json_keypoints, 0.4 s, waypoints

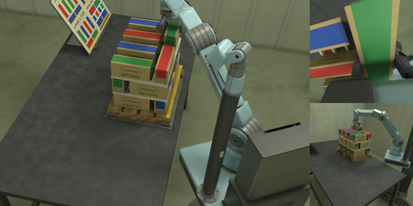R 658 115 1073, 15 -9 -99, -51 -86 0, 57. Base. Camera -735 663 2072, 66 -24 -71, -31 -95 3
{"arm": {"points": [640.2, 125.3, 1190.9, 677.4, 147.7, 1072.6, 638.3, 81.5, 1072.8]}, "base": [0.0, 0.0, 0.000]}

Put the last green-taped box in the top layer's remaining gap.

{"arm": {"points": [639.1, 127.2, 1172.1, 673.3, 145.0, 1053.6, 639.4, 87.0, 1054.1]}}
